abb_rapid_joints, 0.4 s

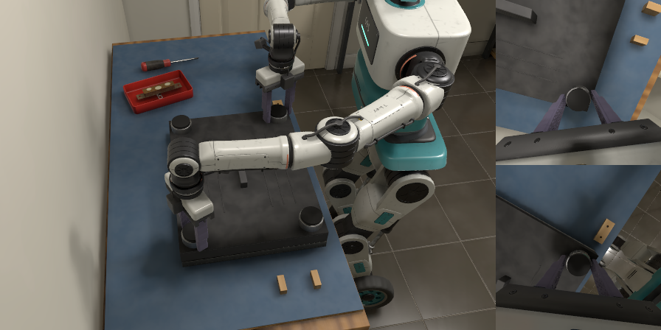R joints 83 3 -80 95 -96 101 151, 374 57 90, 0 0 -100, -87 -50 0, 63. L joints 93 42 -93 37 -88 91 -151, 592 475 91, 0 0 -100, -54 84 0, 63. Torso joints 367. Base. Camera 487 1108 1020, -2 -67 -74, -100 2 1
T_ROB_R: MoveAbsJ [83.0,3.0,-79.7,95.1,-96.2,100.6,150.9], vmax, fine, tool0;
T_ROB_R: g_MoveTo 62.6;
T_ROB_L: MoveAbsJ [93.0,41.6,-93.1,37.3,-87.9,91.1,-151.3], vmax, fine, tool0;
T_ROB_L: g_MoveTo 63.1;
Set_torso [366.9];
Set_base [0.0,0.0,0.0];

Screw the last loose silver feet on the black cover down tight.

T_ROB_R: MoveAbsJ [84.7,3.1,-81.6,95.2,-94.7,98.8,96.0], vmax, fine, tool0;
T_ROB_L: MoveAbsJ [92.8,41.3,-92.7,36.8,-88.1,91.3,-96.4], vmax, fine, tool0;
Set_base [0.0,0.1,0.0];
